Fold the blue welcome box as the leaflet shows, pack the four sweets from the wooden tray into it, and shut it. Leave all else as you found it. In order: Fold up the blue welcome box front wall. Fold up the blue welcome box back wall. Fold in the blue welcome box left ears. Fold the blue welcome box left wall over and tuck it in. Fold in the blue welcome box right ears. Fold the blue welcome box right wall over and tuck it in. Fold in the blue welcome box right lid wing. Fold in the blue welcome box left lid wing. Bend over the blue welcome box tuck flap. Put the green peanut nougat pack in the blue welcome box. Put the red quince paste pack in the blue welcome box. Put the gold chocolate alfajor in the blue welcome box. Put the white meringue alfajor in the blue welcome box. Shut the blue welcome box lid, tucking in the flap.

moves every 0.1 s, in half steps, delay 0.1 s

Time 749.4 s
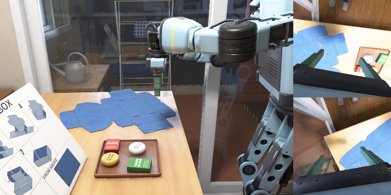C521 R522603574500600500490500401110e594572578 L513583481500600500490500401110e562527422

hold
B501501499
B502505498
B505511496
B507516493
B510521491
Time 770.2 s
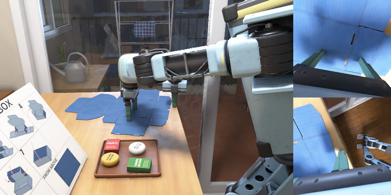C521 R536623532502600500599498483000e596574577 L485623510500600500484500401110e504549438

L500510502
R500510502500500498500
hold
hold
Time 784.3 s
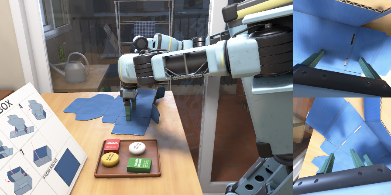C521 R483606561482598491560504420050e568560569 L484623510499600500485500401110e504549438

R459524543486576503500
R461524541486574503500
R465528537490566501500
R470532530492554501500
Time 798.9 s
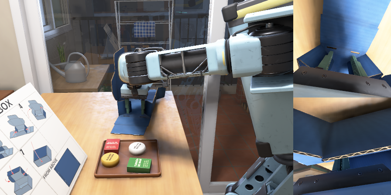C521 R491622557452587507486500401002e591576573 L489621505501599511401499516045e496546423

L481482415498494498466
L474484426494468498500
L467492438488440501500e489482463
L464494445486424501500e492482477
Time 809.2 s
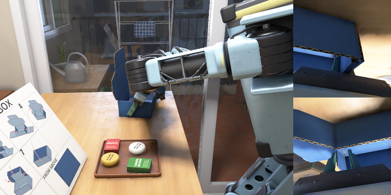C521 R495613560459591505492501400036e590570578 L483620506450586507485500401009e499551428

R541418543500454450540 L495502456500500500495
R541442513503444462540 L493502430500500500500e475492438
R532480471505432482540 L493502412500502500500e472488420
R526506444505422492540 L491502404e475490412
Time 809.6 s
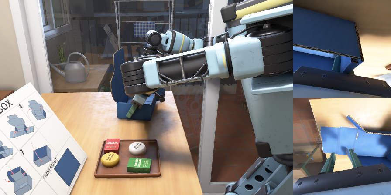C521 R502599564486599496531501405057e584559580 L482619494449586508485500401009e494549415

R525510432506418496540 L491502408e483492413
R528510424504418496531 L492502424e490492429
R534512421504418496500 L496504444498502500500e494494448
R534514421504424496500 L499516466e498504472
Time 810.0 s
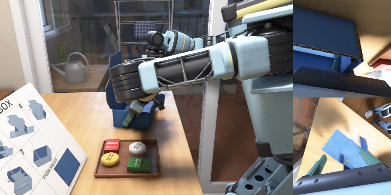C521 R509600549493599493580502440110e583560579 L480619476449586509484500401009e492548399

R532512425504432496500 L499530484496500502500e504514496
R527508440502444496500 L498532494
R521508456502460498500 L500530494
R512508475500478498500
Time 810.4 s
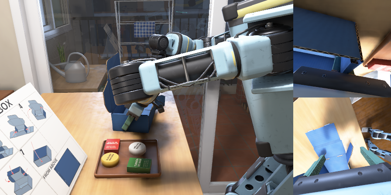C521 R516602535498600493599500484110e581561577 L480620474451587508483500401009e492548398

hold
R498500500
hold
hold
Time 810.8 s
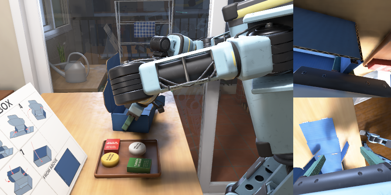C521 R517603532499600493599500490110e580561577 L480620474451587508483500401009e492548398

hold
hold
R494498500
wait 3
R490536503500498500500
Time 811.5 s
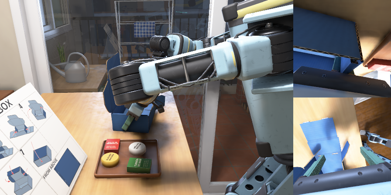C521 R516602532499600493599500490110e580561577 L480620474451587508483500401009e492548398

R482570503500496500500
R484576501500500500500
R484558503500508500500
R477534516500520500500
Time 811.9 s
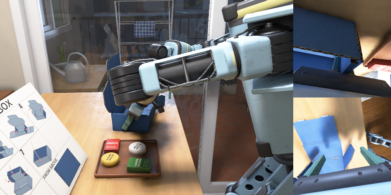C521 R514615533499600493599500490110e580567574 L480620474451587508483500401009e492548398

R462512529500530500500
R452502534500532500500
R448500526500526500500
R444500508502504500500
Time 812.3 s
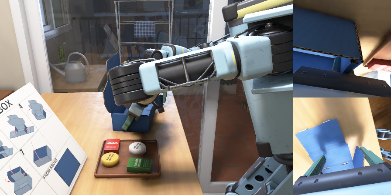C521 R506618539498600493595499469110e576566571 L480620474451587508483500401009e492548398

R445500488500480502480
R458506475496472502500
R474512470494476502466
R483512467
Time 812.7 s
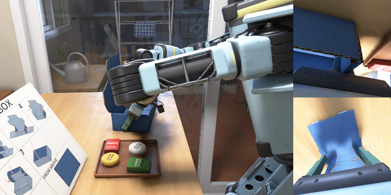C521 R496619536499600491598500481086e569566565 L480620474451587508483500401009e492548398

R489508463498496500500
R490504455
R490502451500500500500e481500481
R490502445
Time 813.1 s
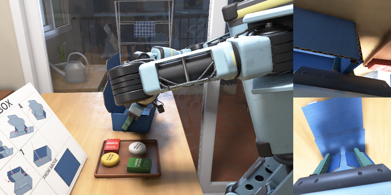C521 R494620527499599490599500485074e565566561 L480620474451587508483500401009e492548398

R490500445
R490500445
R490502455
R494502472
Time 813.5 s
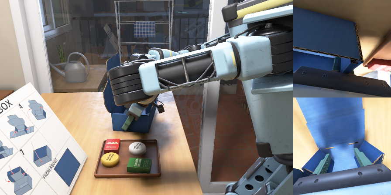C521 R492620516498599490599500485074e561567556 L480620474451587508483500401009e492548398

R497502486
R498502494
hold
hold
